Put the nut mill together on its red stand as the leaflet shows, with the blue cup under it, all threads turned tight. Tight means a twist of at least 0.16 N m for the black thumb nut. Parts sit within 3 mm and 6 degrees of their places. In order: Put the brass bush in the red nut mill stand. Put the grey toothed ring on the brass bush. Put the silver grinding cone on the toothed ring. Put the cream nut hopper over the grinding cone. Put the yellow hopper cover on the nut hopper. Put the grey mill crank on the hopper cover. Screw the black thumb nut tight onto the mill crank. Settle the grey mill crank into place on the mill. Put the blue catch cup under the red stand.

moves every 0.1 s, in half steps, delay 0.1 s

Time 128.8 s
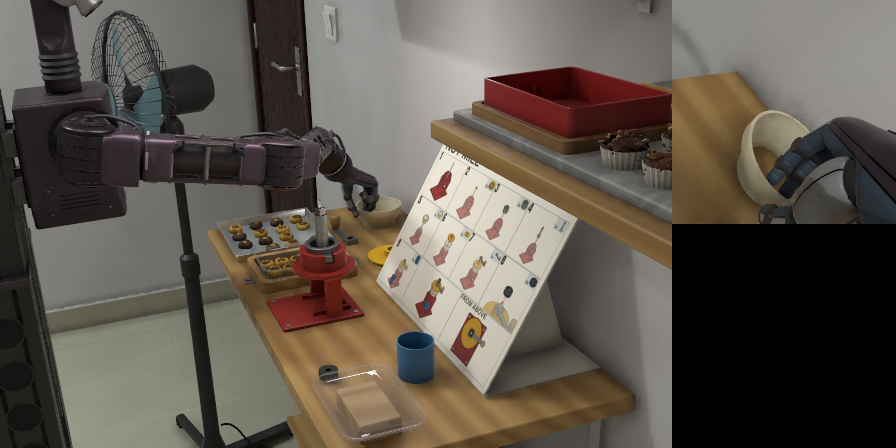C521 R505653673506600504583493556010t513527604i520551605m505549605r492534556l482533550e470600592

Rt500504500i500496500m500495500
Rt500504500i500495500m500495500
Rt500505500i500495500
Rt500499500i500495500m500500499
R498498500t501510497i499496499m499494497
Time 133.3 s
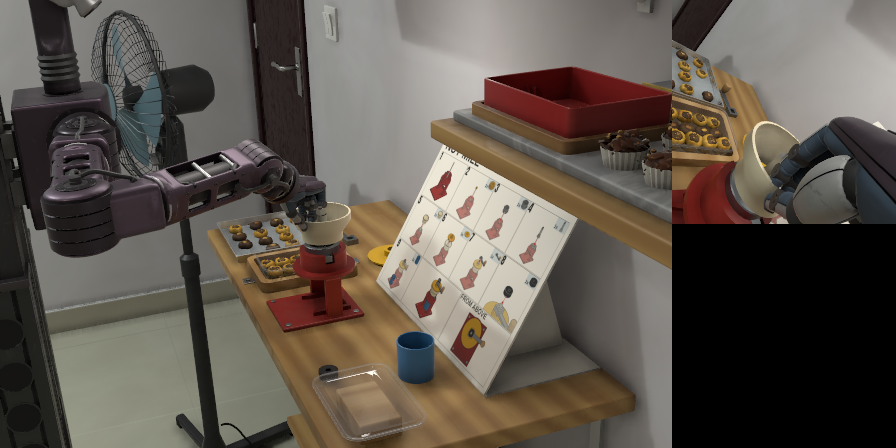C521 R481620569516596525541471586000t513535603i519544605m505543606r491536547l482535543e416585495

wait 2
R498498502
R498500502
R497506505
R497510505
R498510502
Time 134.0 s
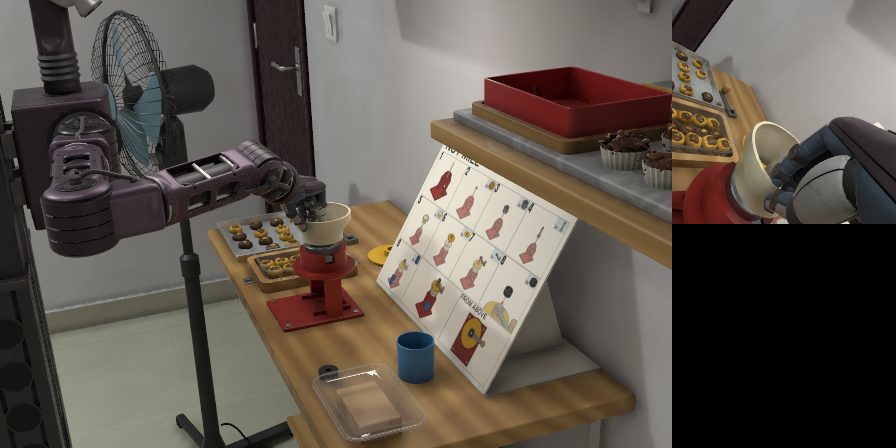C521 R481621570516596525541471586000t513535603i519544605m505543606r491536547l482535543e416585495

R500510502
R500508502
R498508502
R498508502
R498508502
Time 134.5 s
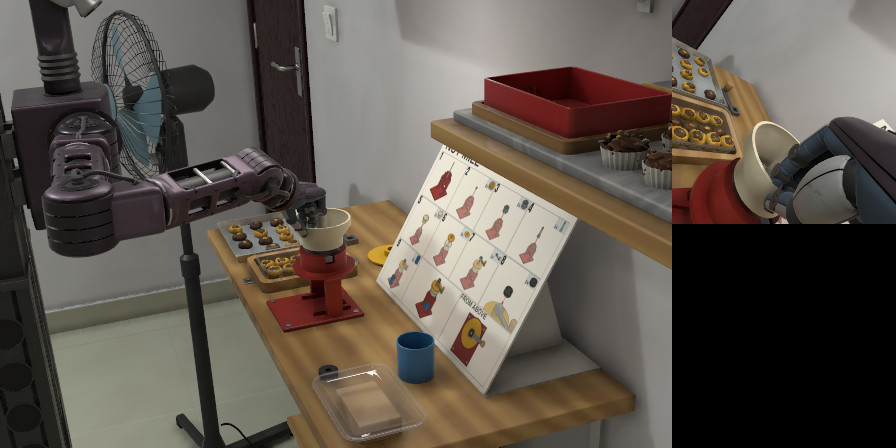C521 R481623570516596525541471586000t513535603i519544605m505543606r491536547l482535543e416585495

R500506502
R500504502
R500504502t504540471i495478487m497474479
hold
hold
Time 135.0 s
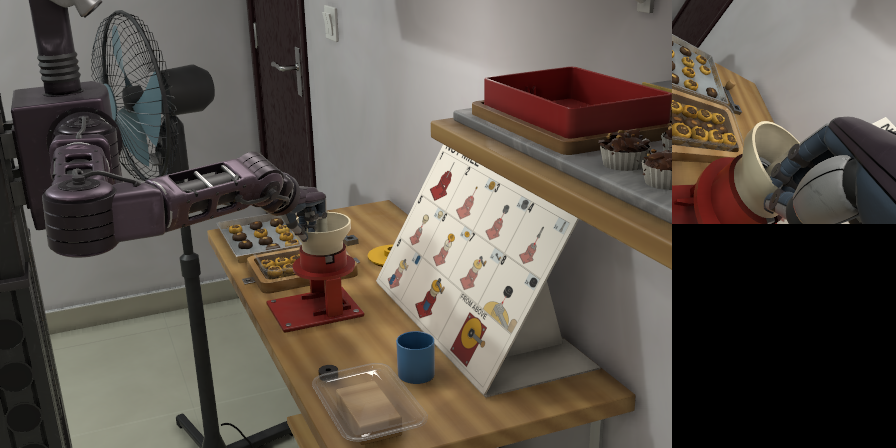C521 R481625570516596525541471586000t513535603i519544605m505543606r491536547l482535543e417585495

hold
Rt500523489i498488495m498485491
Rt501500500i500499500m500499500
Rt500498500i500502500m500502500
Rt499497500i499504500m500504500
Rt499492500i500510500m500512499r500500501l500500501
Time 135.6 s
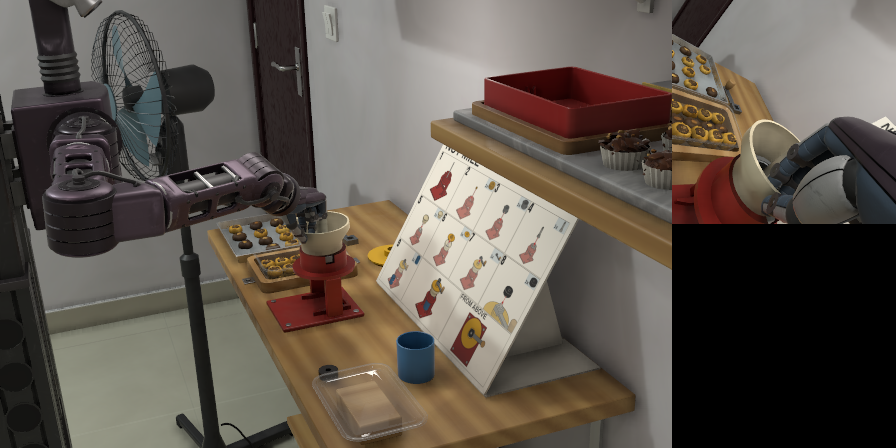C521 R481625570516596525541471586000t514532604i520545605m506544606r491536547l482535543e417585495

Rt499491500i500512500m499512499r500498505l500500503
R498500502t500494500i500507500m499507499r500499504l500499503
Ri500502500m500501500r500498504l501498504
R498498502i500499500r500500504l500499503
R498496502i500499500r500500504
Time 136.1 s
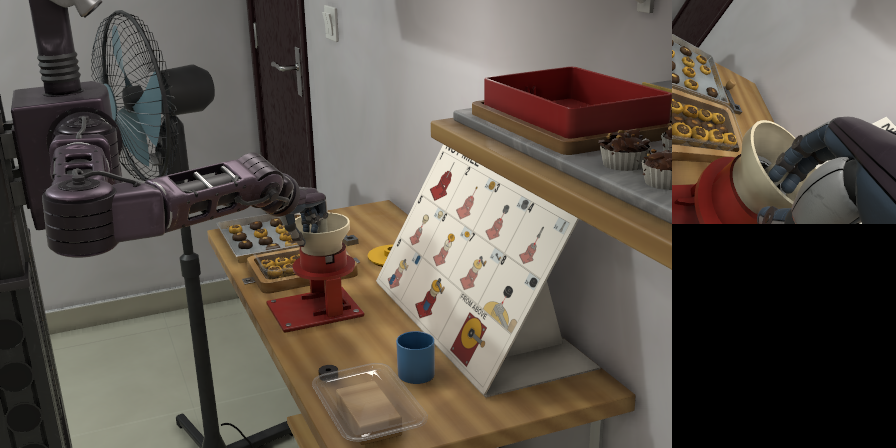C521 R481625570516596525541471586019t513524604i520556605m505555605r491534552l482533547e416585495

R500488502
R500476502l501500501
R498462500r500500501
R495454495
R491448488l500499501
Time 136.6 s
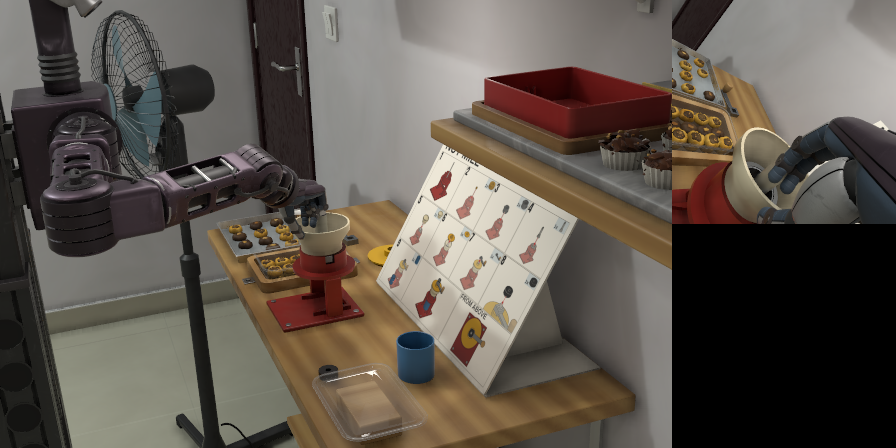C521 R481619569516596525541471586019t513523604i520555605m506555605r491534555l482534549e416585495

R490444484
R491456488
R497478495
R500494500
hold
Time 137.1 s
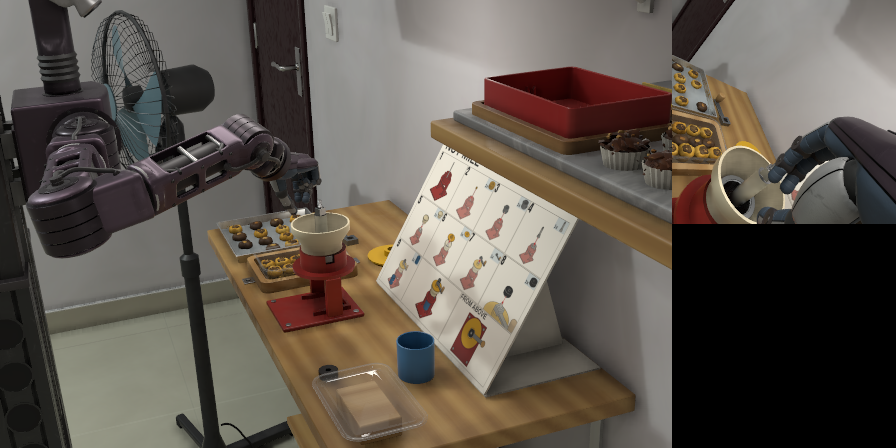C521 R479609566516596525541471586019t513523604i520555605m506555605r491534556l482533550e413585494

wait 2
B500501500
B500509500
B500524500
B500539499
B501545499
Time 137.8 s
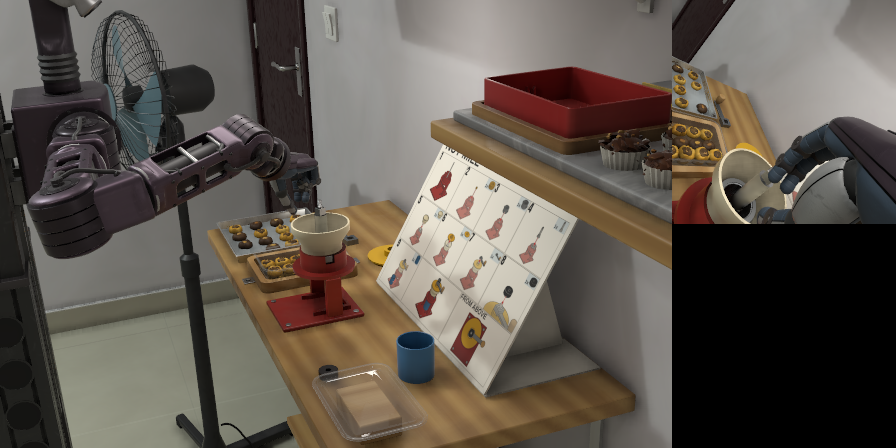C521 R479610568516595525541470586019t513523604i520555605m506555605r491534556l482533550e412585498

B501541499
B500528500
hold
hold
hold
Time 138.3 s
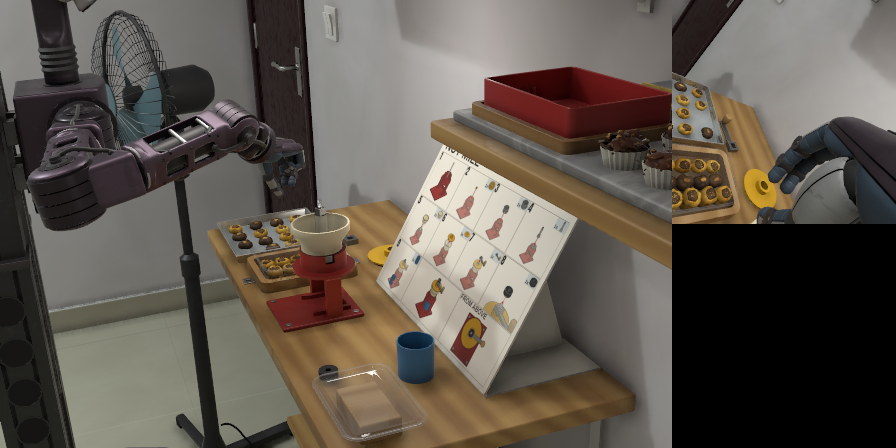C521 R472609586516596524541471586019t513523604i520555605m506555605r491534556l482533550e406585514

hold
hold
hold
hold
hold
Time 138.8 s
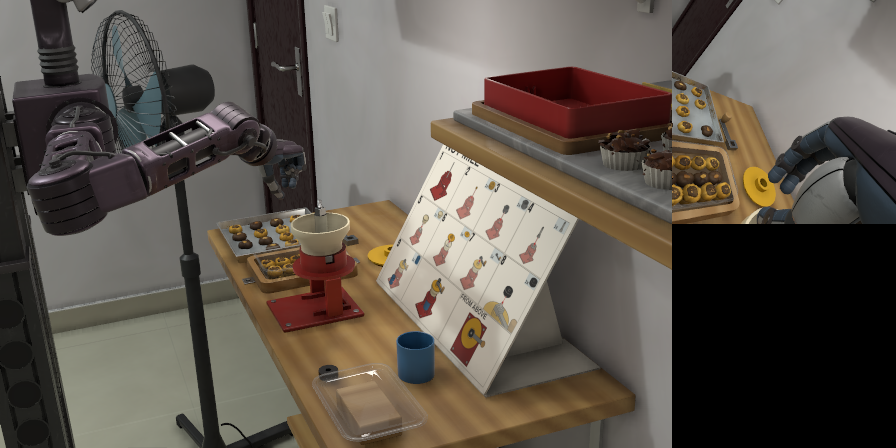C521 R473609585516596525541471586019t513523604i520555605m506555605r491534556l482533550e407585514

R523508524497514503500t500490500i500510500m500510500
R548518551493530506500t500478500i500522500m500522500
R572526577490544508500t500478500i500522500m500522500
R582530585490552510500
R578536579491550508500
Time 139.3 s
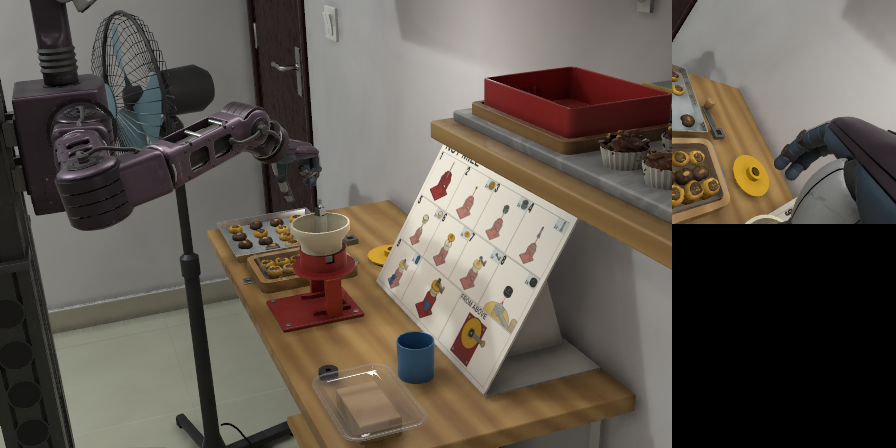C521 R481613593516597518557477579054t513506605i520573606m506573606r491534556l482533550e419584517

R566544568493542508500
R563560564496542509500
R566574568496544511500e591522583
R570584571496546511500
R572584570496546511500
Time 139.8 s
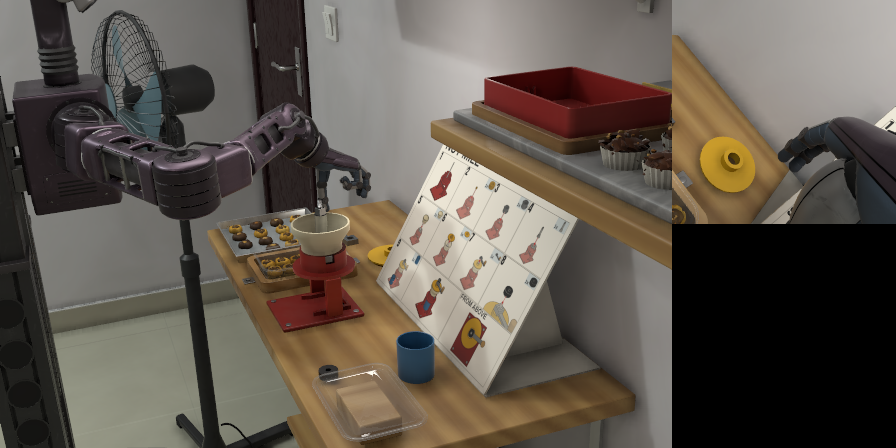C521 R501628612510599506587489548066t513500604i520579605m506578605r491534556l482533550e450590540

R572588570496546511500
R570584571496544509500
R561574563496540509500
R547560549497532507500
R527534529497520503500
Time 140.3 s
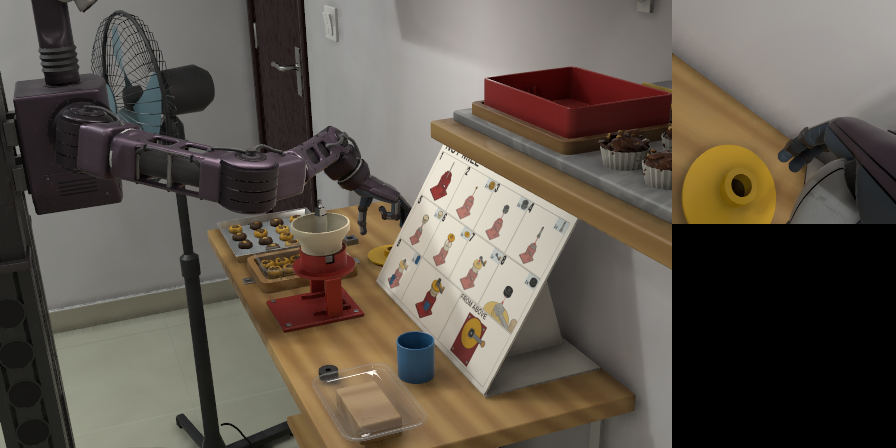C521 R517647628501600501599498515066t513500604i520579605m506578605r491534556l482533550e462599563

R506512511498508500500
hold
hold
R498518500t500507500i500494500m500494500e500502500
R496534501t500513500i500488500m500488500
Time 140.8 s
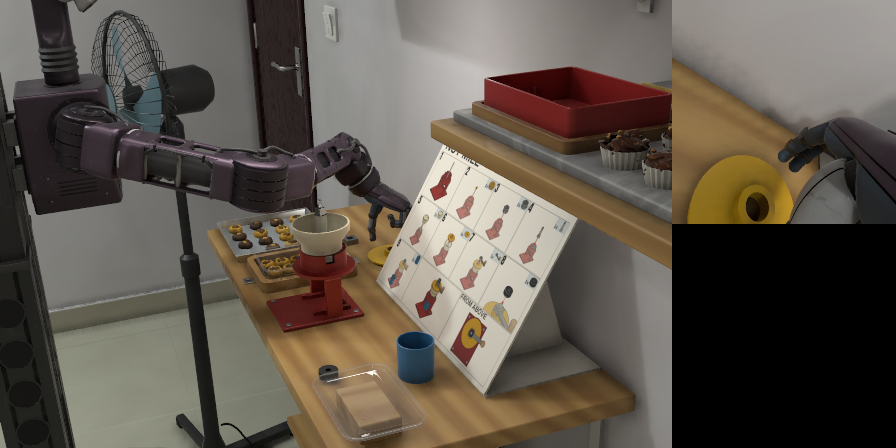C521 R520652631500600500600500507066t513500604i520578605m506578605r491534556l482533550e464601570

R496538501t500513500i500488500m500488500
R496530501t500512500i500488500m500488500
R498516500t500511500i500489500m500489500
Rt500504500i500498500m500497499
Rt501511498i499496499m499495498r500500498l501501498
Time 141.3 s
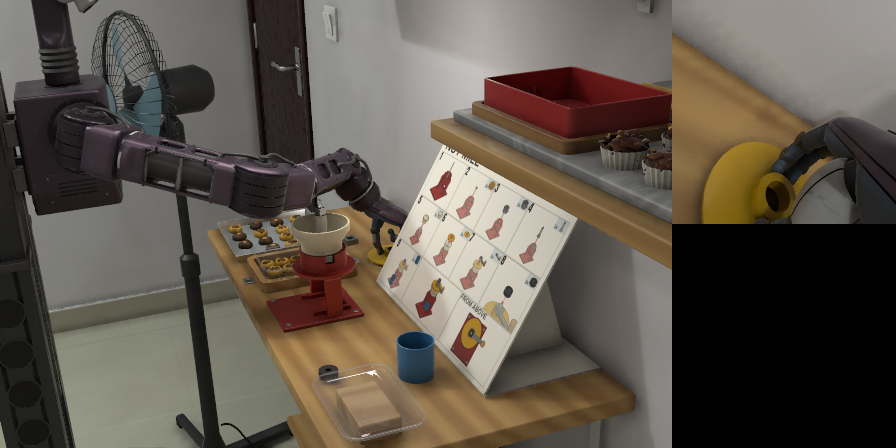C521 R520659631500600500600500507032t513516605i520561605m506561605r491534556l482533550e463604571

R498498500t502519495i499492498m499493497
R498484500t502519495i499490498m500491497r500500497
R495466497500498500500t501520494i499488497m500489497l500500498
R486440485500492500500m500488497r500500498
R477420468500486500500i498488497r500500498l500500498
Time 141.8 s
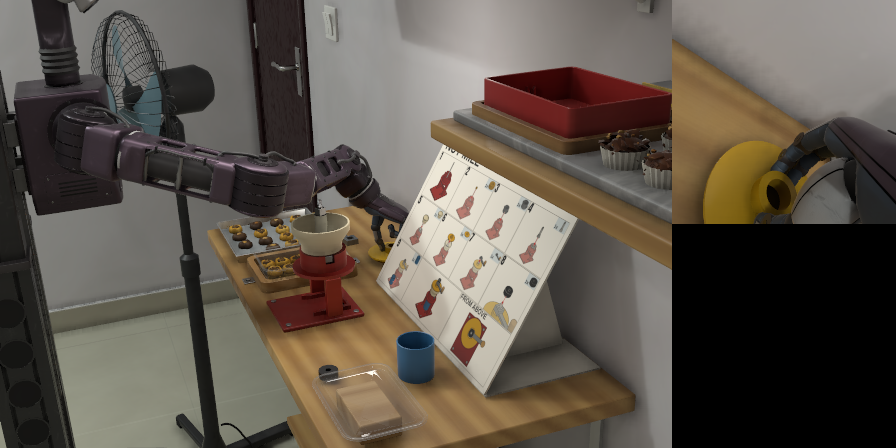C521 R520655630500600500600500508028t513519604i520560605m505560605r492534553l482533547e463601568

R468400454500480500500m500489497r500500498l500500498e483448430
R462392445500474500500e472442418
R456392436500470500500t501521494r500500498l500501498
R451398427500466500500
R446406420500464500500
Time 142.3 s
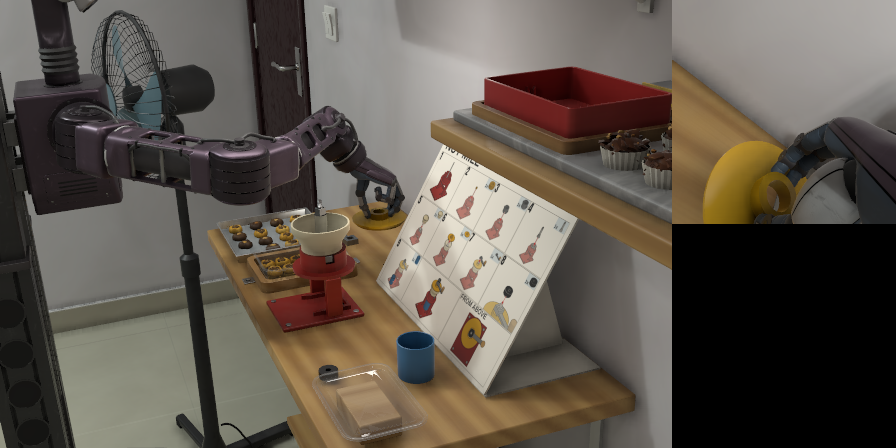C521 R512633618500600500597500526028t513519604i520560605m505560605r492534550l482534545e458591552

R443412416500462502500r500501498l500501499
R443414414500462502500
R443416414500460500500
R443432414498460500500
R444452418498462500500
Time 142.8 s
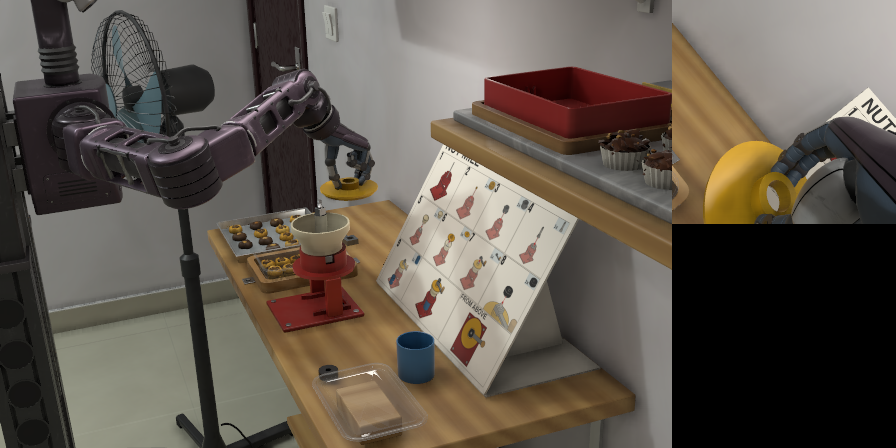C521 R497608594501600500581499559028t512519604i520560605m505560605r492535548l482535543e437583528

R454476430500468502500
R466496448500476502500
R479514470500484502500
R489526486
R495536495
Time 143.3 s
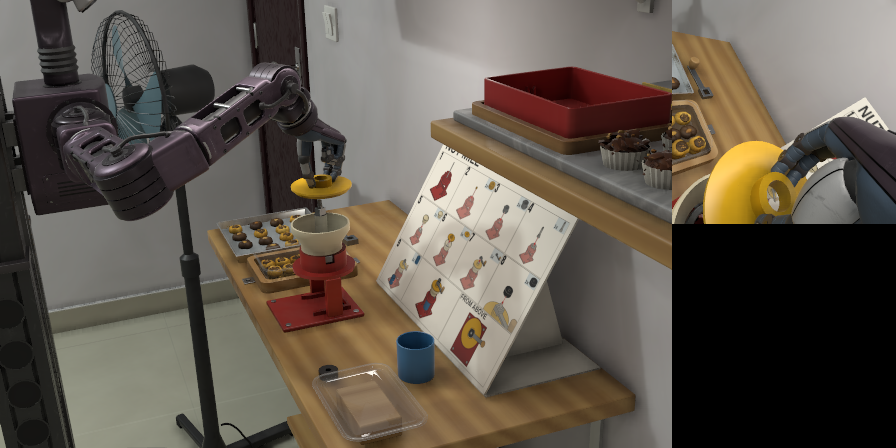C521 R488606580500600500566500575028t512519604i520560605m505560605r492535548l482535543e426583521

R498542498
R498530500
R498512502498498500500
hold
hold
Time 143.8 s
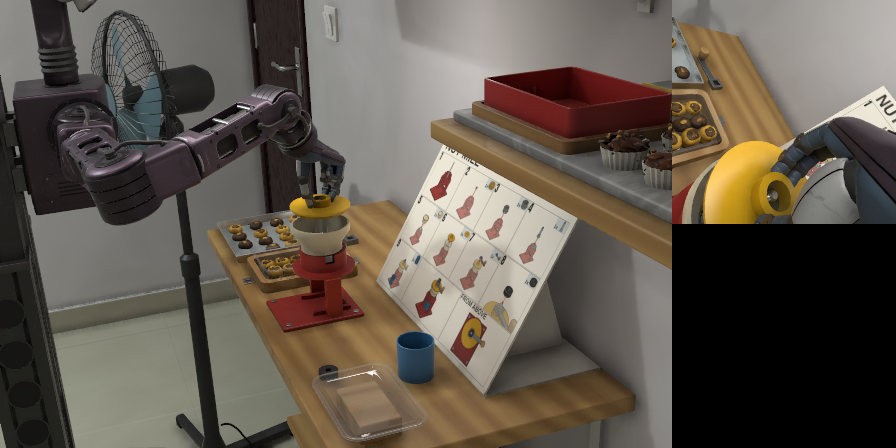C521 R488613580500600500566500575028t512519604i520560605m505560605r492535548l482535543e424584520

hold
hold
R500498502
hold
R500498502
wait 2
R498504502500500498500
R497508503499500496500
R497512503
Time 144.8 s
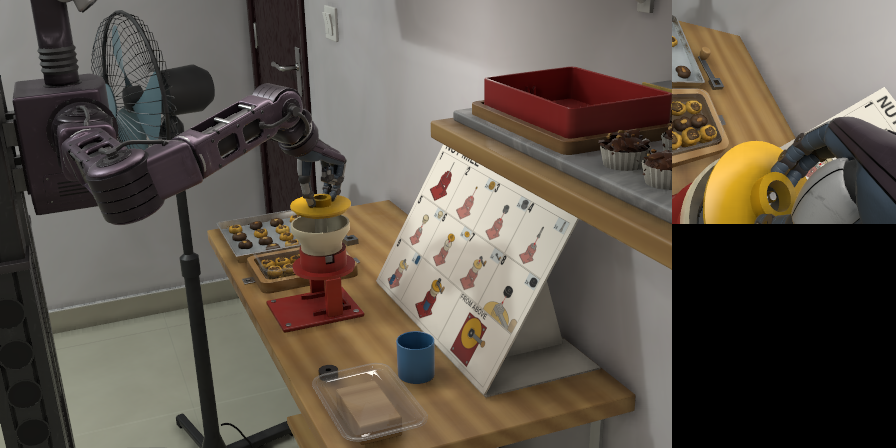C521 R488613580500600500565500576028t512519604i520560605m505560605r492535548l482535543e424584520

R497512503
R498512502
R498512502
R498512502
R498510502
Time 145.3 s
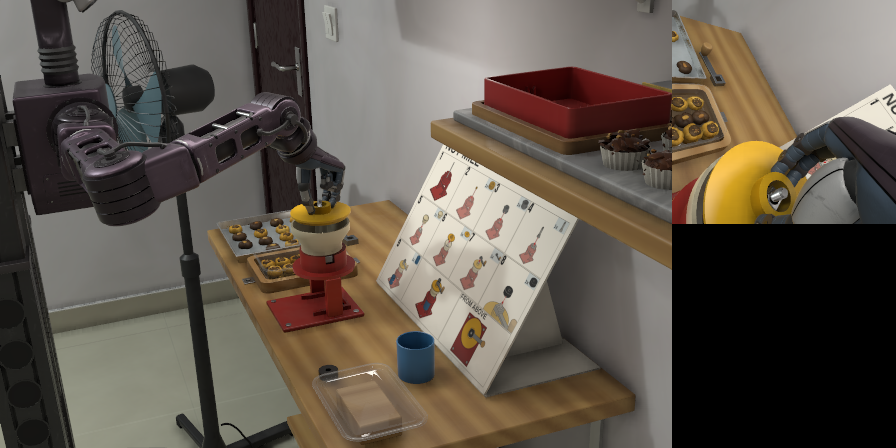C521 R488616580501600499565500576028t512519604i520560605m505560605r492535548l482535543e423584519

hold
hold
hold
R498504502
R497508503
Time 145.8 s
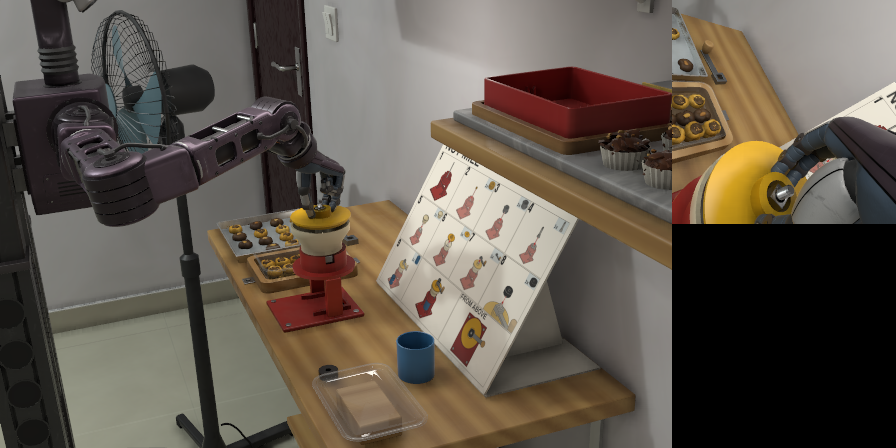C521 R487618580501600499565500576028t512519604i520560605m505560605r492535548l482535543e423584519

R497510503
R498508502
R500508502
R500508502
hold
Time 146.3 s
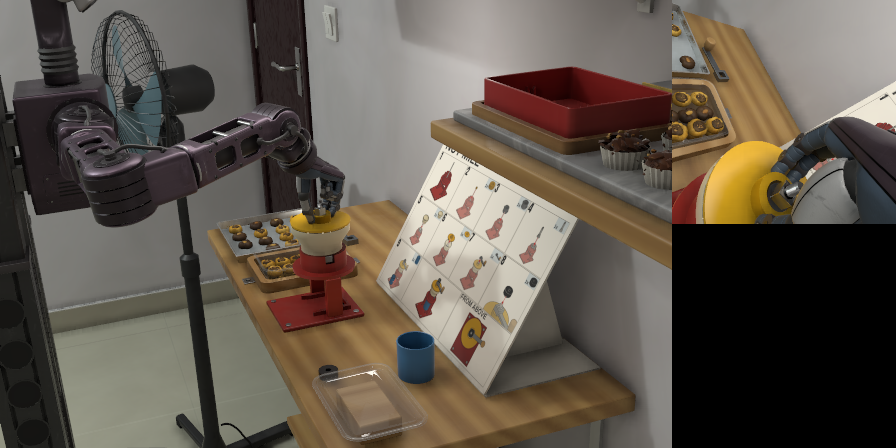C521 R487620580501600499565500576028t512519604i520560605m505560605r492535548l482535543e423585519

hold
Rt501520495i499490498m500490497r500501499
Rt500510498i500495499m500495499r500501500
R498498502t500499500i500501500m500501500r500499500
R498494502t500498500i500502500m500502500r500499500
R498488502t500496500i499504500m500504500
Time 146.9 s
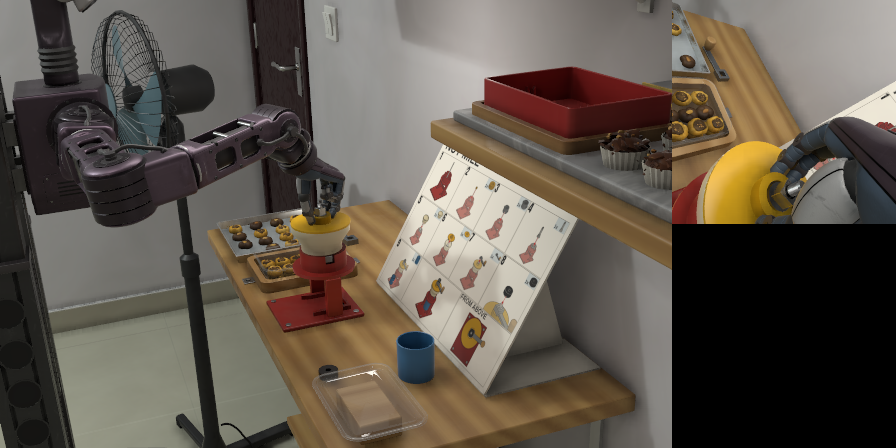C521 R487620580501600499565500576031t512517604i520561605m505561605r492535548l482535543e423585519

R498464502t500492500i500508500m500508500r500500502l500499502
R499442504t501493500r500499505
R501444512500498500500t501496500i500504500m500504500l501498504
R501464522500494500500l500500503
R501484545500486500500r500500502l500500503
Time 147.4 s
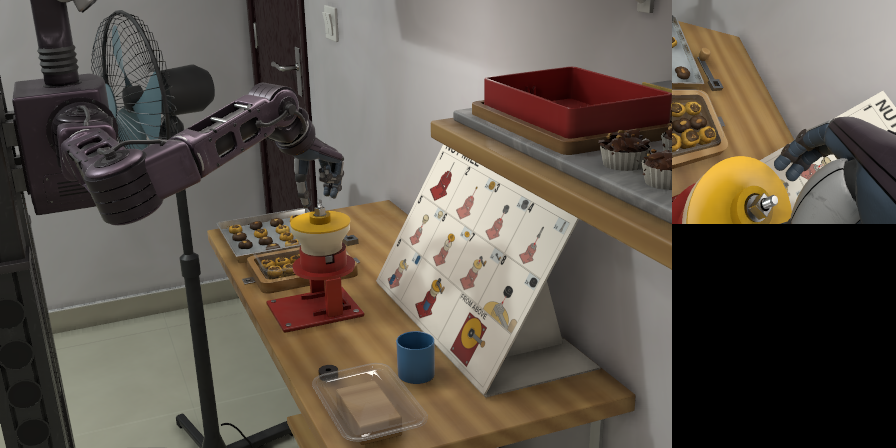C521 R487611581501600499565500576046t513510604i520569605m505569605r492533551l482534545e425584520

R503498569500478500500r500500502l500500502
R504520593500470500500r500500503l501499502
R505540607500466500500l501499502
R504554616500462500500
R503558620500460500500e573508564
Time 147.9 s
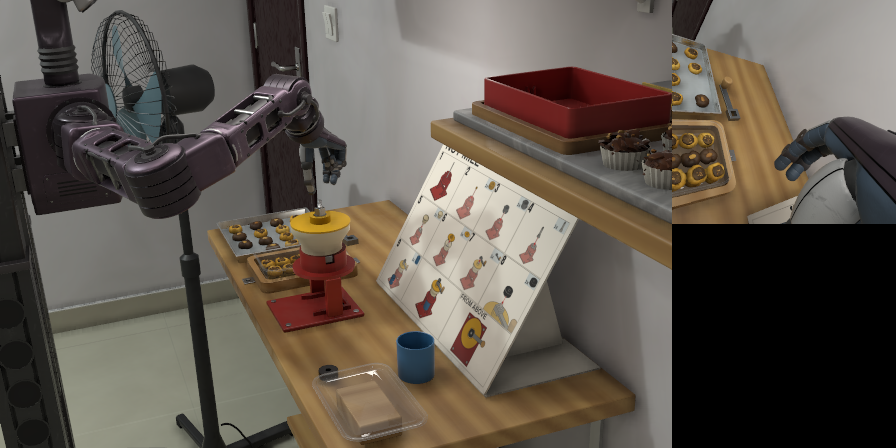C521 R488613599501600500548500588046t513510604i520569605m505569605r492533555l482533549e438585528

R503558620500462500500e571508575
R503556620500462500500e569518585
R503560620500460500500e565528594
R504560622502460500500
R504558622502462500500
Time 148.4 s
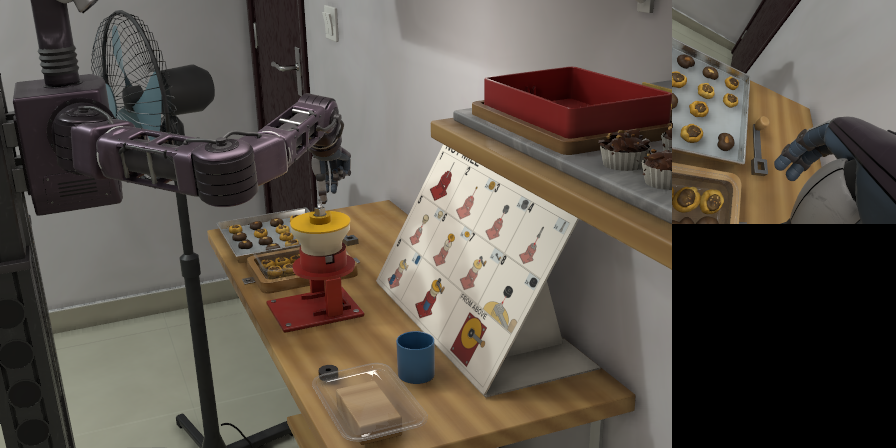C521 R489628630500600499514501599046t513510604i520569605m505569605r492533556l482533550e456590549

R501558620500462500500
R503558620500462500500
R503558618502462500500
R501550602502466500500
R502540584500472498500
